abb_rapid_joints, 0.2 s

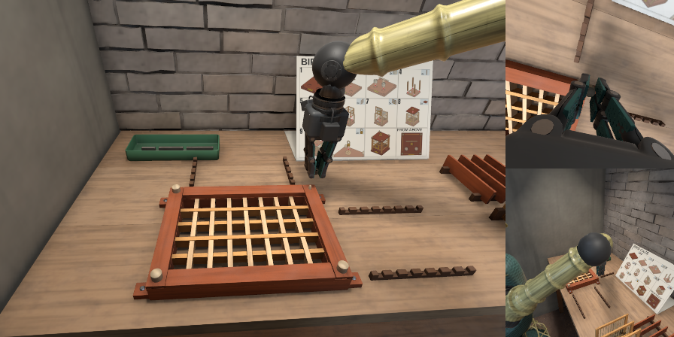R joints 138 30 43 108 -54 -65 60, 693 -123 85, 0 0 -100, -13 -99 0, 13. Torso joints 409. Camera 190 154 450, 80 -20 -57, -21 -98 4
MoveAbsJ [137.7,29.7,43.3,108.3,-53.9,-64.8,60.5], vmax, fine, tool0;
g_MoveTo 13.0;
Set_torso [408.9];

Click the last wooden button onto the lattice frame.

MoveAbsJ [138.1,29.4,43.7,111.2,-54.2,-63.5,63.2], vmax, fine, tool0;
g_MoveTo 0.1;
